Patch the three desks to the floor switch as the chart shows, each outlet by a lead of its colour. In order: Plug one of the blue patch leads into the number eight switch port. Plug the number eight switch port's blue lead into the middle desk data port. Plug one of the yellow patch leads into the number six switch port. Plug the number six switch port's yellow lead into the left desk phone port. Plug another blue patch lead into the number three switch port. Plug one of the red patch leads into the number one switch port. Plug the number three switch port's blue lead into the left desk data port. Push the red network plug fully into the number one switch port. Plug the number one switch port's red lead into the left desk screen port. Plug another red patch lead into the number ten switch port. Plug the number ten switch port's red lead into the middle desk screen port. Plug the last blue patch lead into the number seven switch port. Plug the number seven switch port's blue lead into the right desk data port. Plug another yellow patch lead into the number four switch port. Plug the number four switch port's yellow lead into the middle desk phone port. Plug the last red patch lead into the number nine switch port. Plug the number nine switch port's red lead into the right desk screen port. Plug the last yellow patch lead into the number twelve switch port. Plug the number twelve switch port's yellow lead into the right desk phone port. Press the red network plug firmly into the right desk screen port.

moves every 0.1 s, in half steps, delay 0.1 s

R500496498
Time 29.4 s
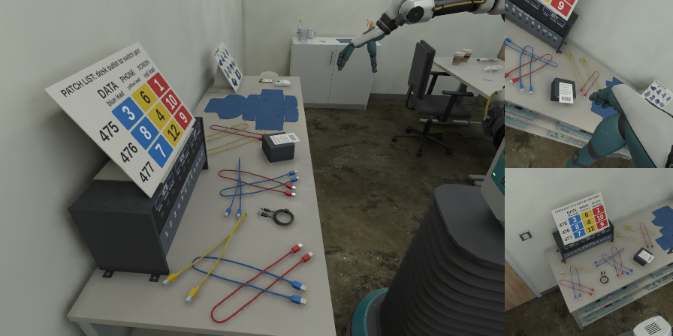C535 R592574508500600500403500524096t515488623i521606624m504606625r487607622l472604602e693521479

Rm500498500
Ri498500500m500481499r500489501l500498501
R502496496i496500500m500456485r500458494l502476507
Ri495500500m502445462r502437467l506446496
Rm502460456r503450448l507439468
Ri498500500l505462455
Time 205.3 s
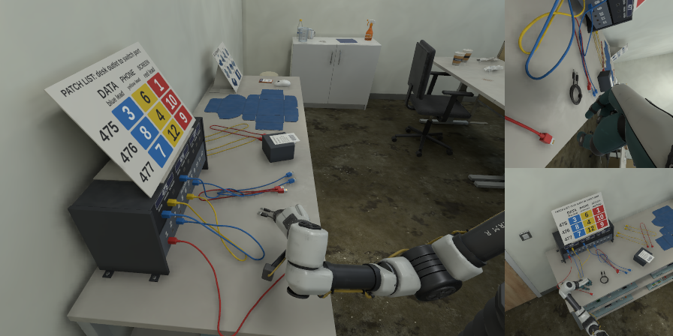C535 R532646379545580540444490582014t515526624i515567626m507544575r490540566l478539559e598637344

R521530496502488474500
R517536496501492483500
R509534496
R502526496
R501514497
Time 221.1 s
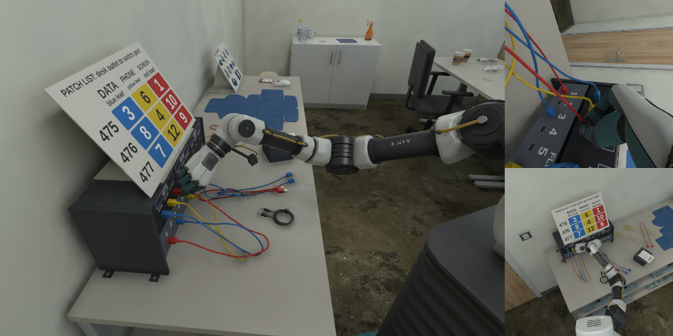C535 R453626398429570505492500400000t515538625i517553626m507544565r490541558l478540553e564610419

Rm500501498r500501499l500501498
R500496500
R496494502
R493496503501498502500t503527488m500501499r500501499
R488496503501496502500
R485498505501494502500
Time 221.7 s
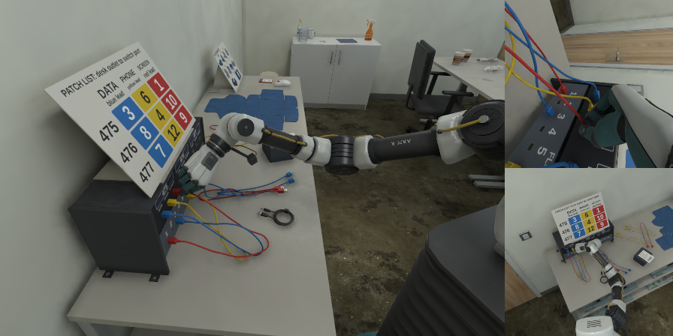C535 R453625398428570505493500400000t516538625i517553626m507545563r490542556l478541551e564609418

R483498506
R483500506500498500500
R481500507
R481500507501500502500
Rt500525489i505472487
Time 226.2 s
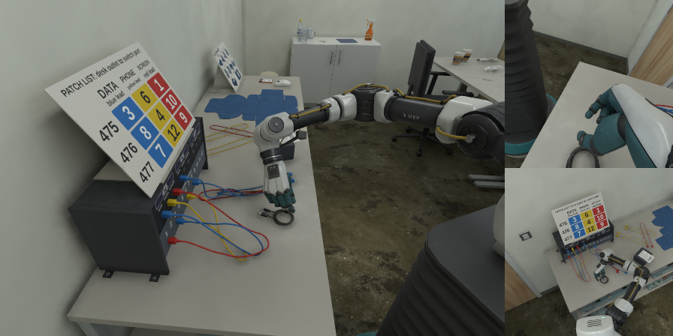C535 R531645406543590493486499401013t515527624i515567625m507543574r490541566l479539559e585582449

R523506502499500487500
R513502500
hold
hold
hold
B500499501
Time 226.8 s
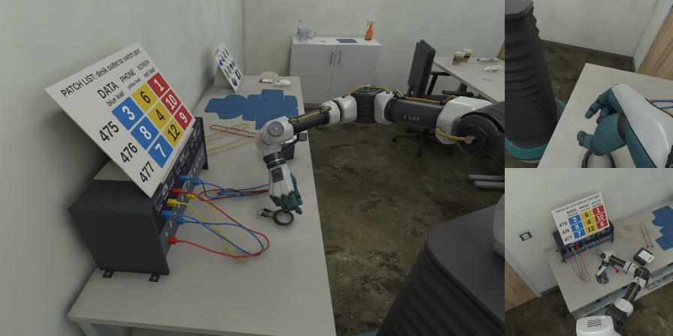C535 R535647406550586492485499401013t515527624i515567625m507543574r490541566l479539559e586583449

B498496502
B496492504
B494487507
B493482510
B491478512
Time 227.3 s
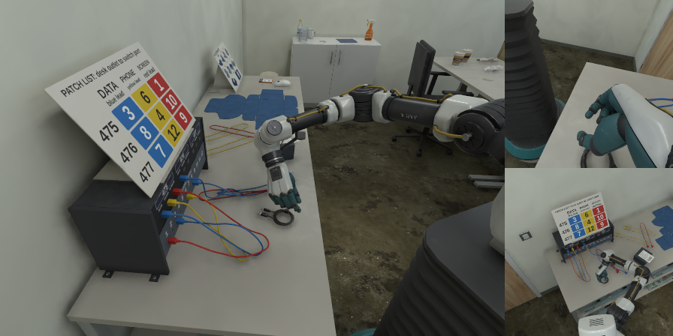C535 R534646409550586493487499401013t515527624i515567625m507543574r490541566l479539559e585584452

B490475514
B488472516
B487469518
B486466519
R502496499 B485464521
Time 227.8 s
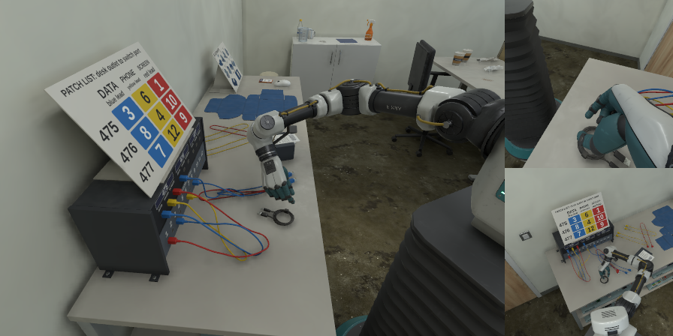C535 R530647419550586495493499400013t515527624i515567625m507543574r490541566l479539559e579584464

B484462522
B484461522
B484460522
B484460522
B484461522
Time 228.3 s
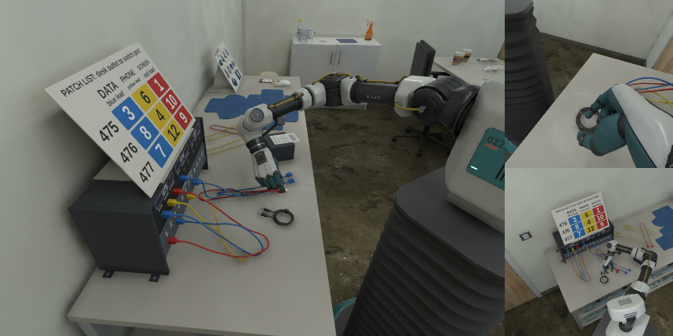C535 R523646432550586500501499400013t515527624i515567625m507543574r490541566l479539559e568584481

B484462521
B485463521
B486465520
B487468518
B487470517
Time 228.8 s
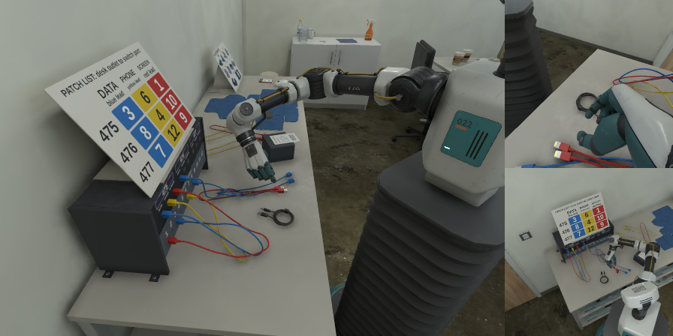C535 R516646444550586503509499400013t515527624i515567625m507543574r490541566l479539559e557583496

B489474515
B490478513
B492481510
B494485508
B496490506
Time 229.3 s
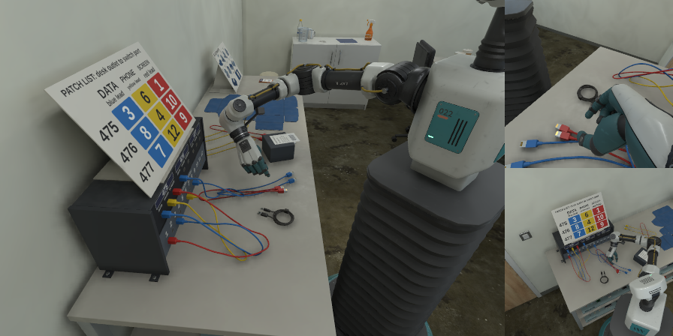C535 R511646452550586506514499401013t515527624i515567625m507543574r490541566l479539559e549583506

B497494504
hold
hold
hold
hold
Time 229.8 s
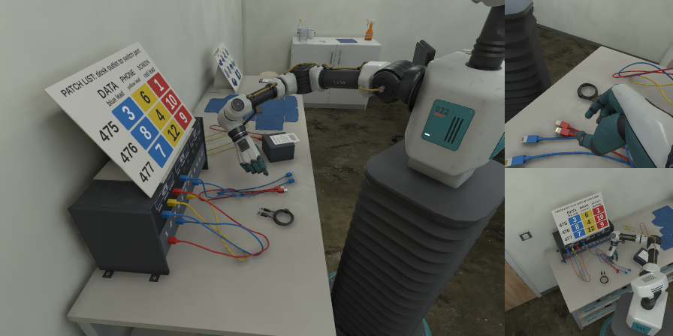C535 R510646453550586507515499401013t515527624i515567625m507543574r490541566l479539559e547583509

hold
R512504500501500494500
R522512501502500486500
R535528501505502479500
R536542501505502477500
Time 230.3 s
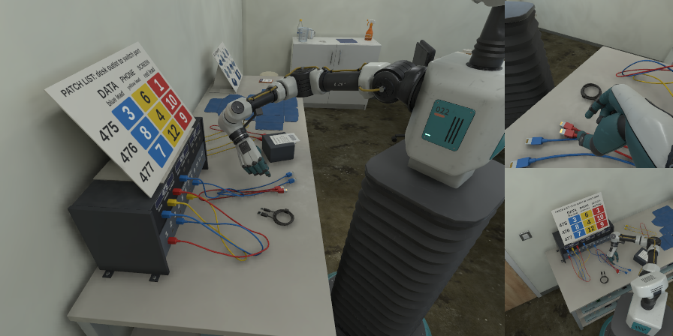C535 R513648453556583507514499401013t515527624i515567625m507543574r490541566l479539559e547586508

R528552500504502483500
R514550498503500492500
R506538499
R502524498500500500500
R502510500
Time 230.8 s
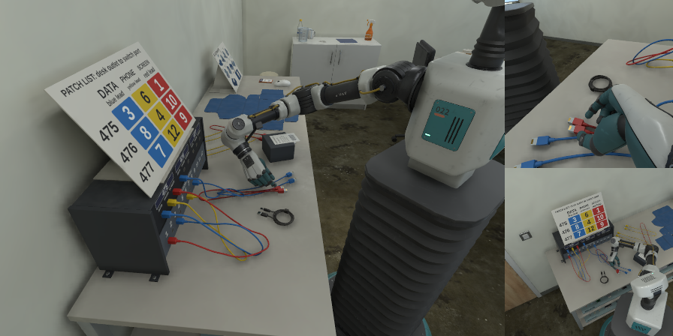C535 R518660453564576509513500401013t515527624i515567625m507543574r490541566l479539559e551602504

hold
hold
hold
R506498501
R511498507
R514496510
